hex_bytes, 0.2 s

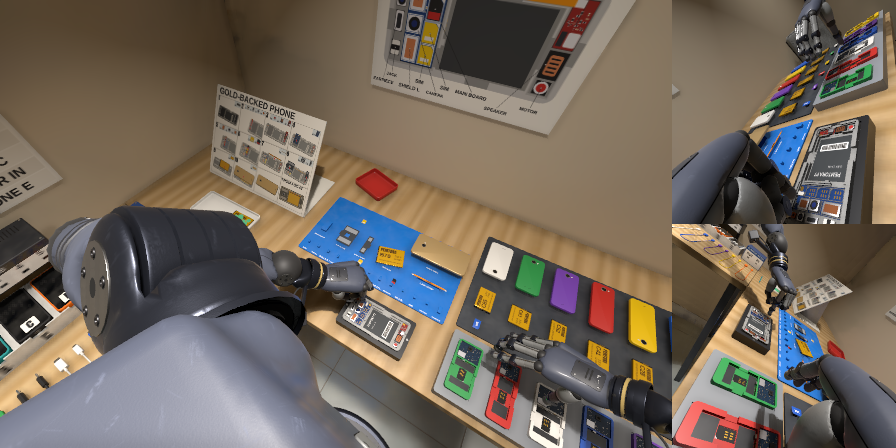R 361 626 128, -19 97 18, -70 -26 67, 96, tips 15 -12 123, 21 106 124, 4 106 125, -13 107 122, -28 104 102. L 60 665 305, 34 94 4, -94 34 -9, 0, tips 21 -45 81, 17 -48 125, 6 -44 75, -10 -40 66, -22 -39 59. Base. Head 51 51. Camera 716, 0 78 63, 100 0 0

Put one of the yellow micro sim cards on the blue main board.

8008008008008008000008008008008008008008008008008008008008008008007FD7DE7A6800800800FFF800800800800800800800800800800800800800800800800800800800800
